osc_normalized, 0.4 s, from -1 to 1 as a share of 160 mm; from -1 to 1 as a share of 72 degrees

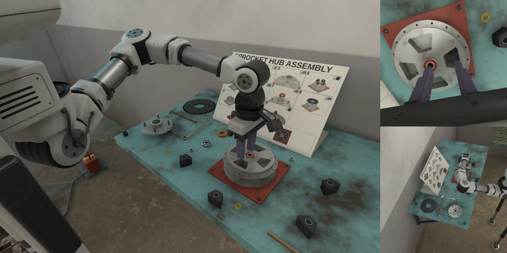R 542 -332 99, 0 0 -100, -94 34 0, 38. Base. Camera 75 -438 500, 71 44 -55, 47 -88 -9

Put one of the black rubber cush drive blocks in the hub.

[-0.524, 0.170, -0.074, -0.001, -0.005, 0.068, 0.26, 0.000, 0.000, 0.000]
